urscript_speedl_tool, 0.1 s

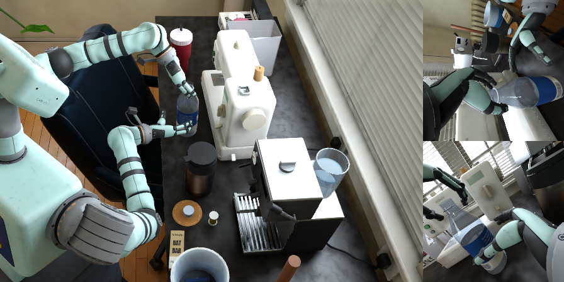R -38 964 900, 41 19 89, 91 0 -41, 81, tips 12 -10 103, 17 89 104, 4 90 105. L -7 878 949, 48 85 23, -43 0 90, 47, tips 13 -10 105, 18 -69 105, 3 -70 105. Camera 1082, 6 77 64, 100 -8 0

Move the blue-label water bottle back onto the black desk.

speedl(in_tool([0.000, 0.000, 0.000, 0.00, 0.00, 0.00]), a=5) # right
rq_move(0) # right
set_thumb([0.000, 0.000, 0.000]) # right
set_index([0.000, 0.000, 0.000]) # right
set_middle([0.000, 0.000, 0.000]) # right
speedl(in_tool([0.000, 0.000, 0.000, 0.00, 0.00, 0.00]), a=5) # left
rq_move(112) # left
set_thumb([0.000, -0.012, 0.002]) # left
set_index([0.000, 0.000, 0.000]) # left
set_middle([0.002, 0.013, 0.001]) # left
